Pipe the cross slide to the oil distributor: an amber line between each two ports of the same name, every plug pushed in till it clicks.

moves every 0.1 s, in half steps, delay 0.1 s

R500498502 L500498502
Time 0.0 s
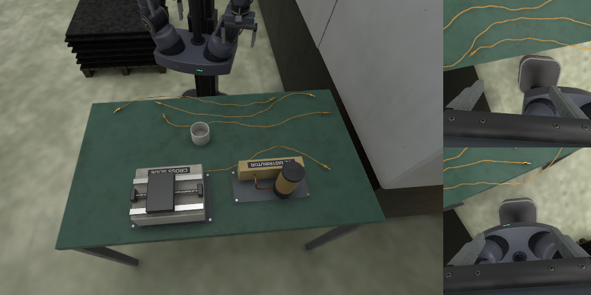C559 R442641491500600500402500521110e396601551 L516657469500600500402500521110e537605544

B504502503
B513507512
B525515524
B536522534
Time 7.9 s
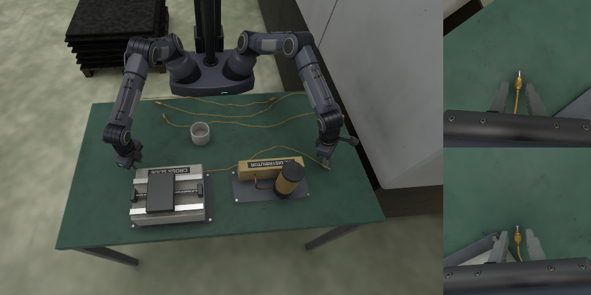C559 R411723357500600500533500594028e428638430 L611722363527594480440500420028e571641445

R500510504500504500500 L500510500
R500508504 L500510500498502500500
R500508504500502500500 L500508500
R498510502500502500500 L502508500
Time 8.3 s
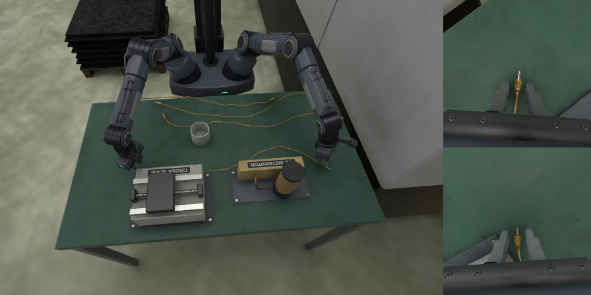C559 R411725358500600500535500594028e428638430 L611724362527594479440500420028e571642445

R498510502500504500500 L500510500
R498510502 L500508500
R498510504500502500500 L500508500500502500500
R500510504 L500508500
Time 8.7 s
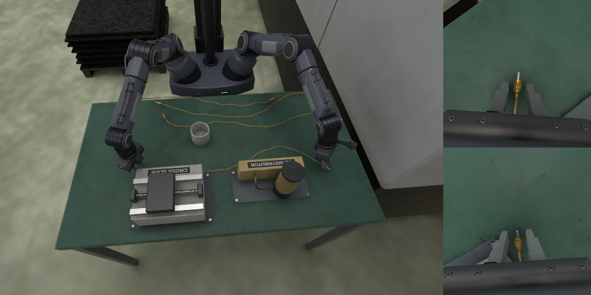C559 R410728358500600500537500593028e428639429 L611727362527594479439500421028e571643444

R500510502 L500510502
R500510502 L500510502
R500510502 L500510502
R500510502 L500508502
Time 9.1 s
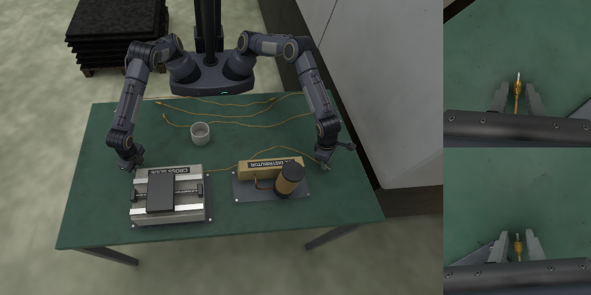C559 R410730358500600500537500593028e428640428 L611729362527594479439500421028e572645444

R500510502 L500508502
R500508502 L498510502
R500498502 L500498502
hold
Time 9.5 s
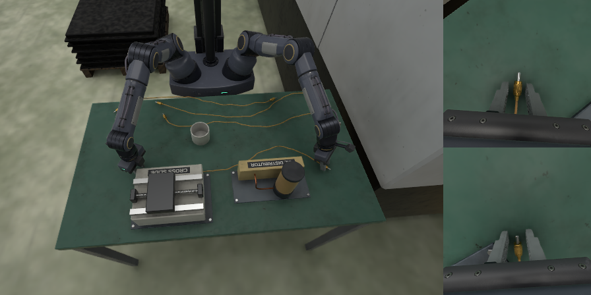C559 R410731358500600500537500593028e428641428 L611730362527594479439500421028e572645443

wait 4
L498498502
hold
L496498502500500498500
R500498502500500500472 L498498502500500498472
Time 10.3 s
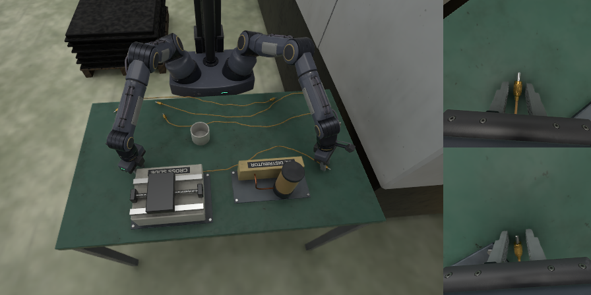C559 R410731358500600500537500593028e428641428 L611730362527594479439500421028e571645443

hold
hold
hold
hold
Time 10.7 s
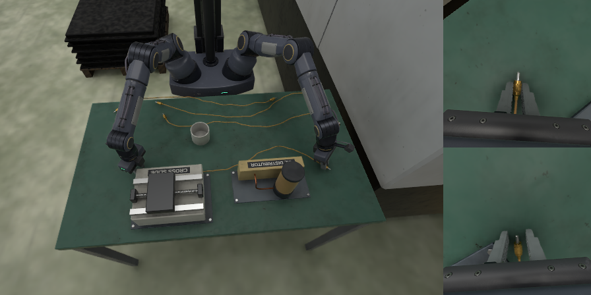C559 R410731358500600500537500593018e428641428 L611730362528594479439500421012e571645443

hold
hold
hold
R498498504
R485498509
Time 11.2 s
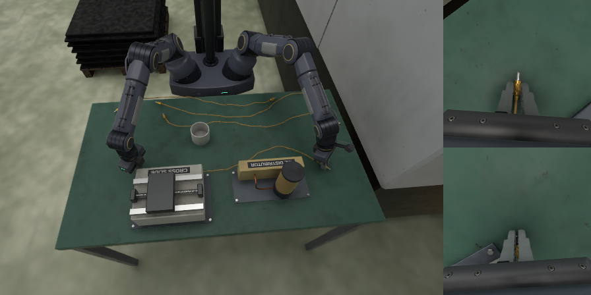C559 R410731358500600500537500593004e428641428 L611730362528594479439500421012e571645443

R473498512
R469498513
R477500512500500500521
R485500509
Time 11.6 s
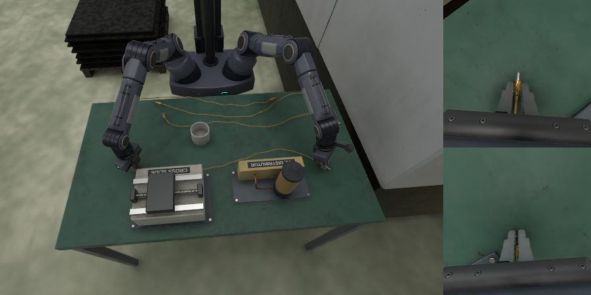C559 R405731360500600500537500593004e425640429 L611730362528594479439500421012e571645443

hold
hold
hold
hold
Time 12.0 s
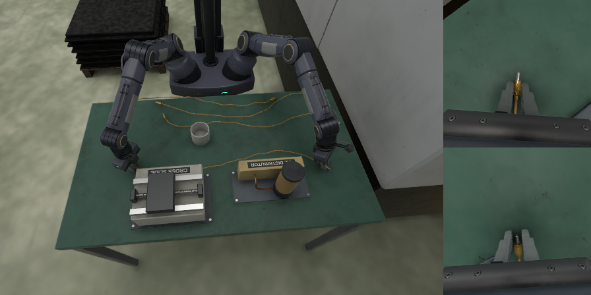C559 R404731360500600500537500593025e425640429 L611730362528594479439500421012e571645443

R502498500
R514498495
R527498492
R531498491
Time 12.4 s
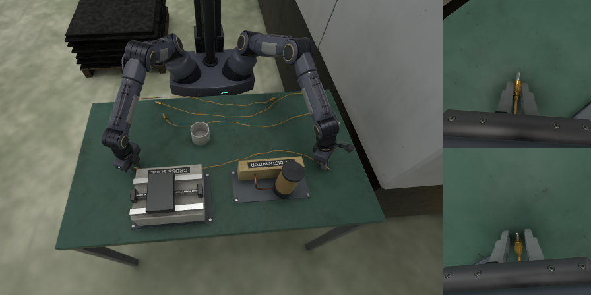C559 R407731359500600500537500593025e426640429 L611730362528594479439500421012e571645443

R525498494
R514498497
R504498500
hold
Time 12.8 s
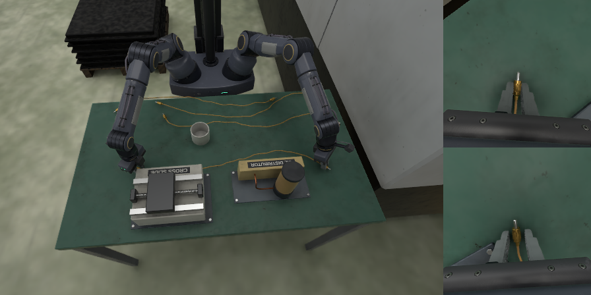C559 R411731358500600500537500593025e428641428 L611730362528594479439500421012e571645443

R498500502500500498475
hold
R500498502500500500500
hold
R500498502
